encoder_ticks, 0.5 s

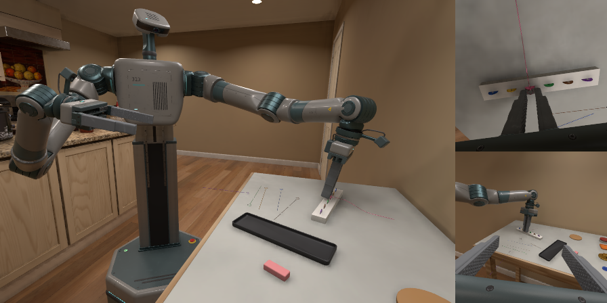R joints 37 23 -21 111 -93 65 -26, 619 -3 241, 22 95 -20, 97 -24 -9, 128. L joints 70 37 -43 35 -122 104 30, 707 532 34, -15 -12 -98, 63 -77 0, 17. Torso joints 729. Camera 1265 58 304, -94 26 -22, 26 97 2
2471,2307,1804,3307,985,2785,1757,128,2843,2465,1558,2443,661,3235,2388,17,729

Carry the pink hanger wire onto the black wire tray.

2471,2307,1804,3306,986,2785,1757,128,2837,2470,1561,2462,664,3241,2399,17,729
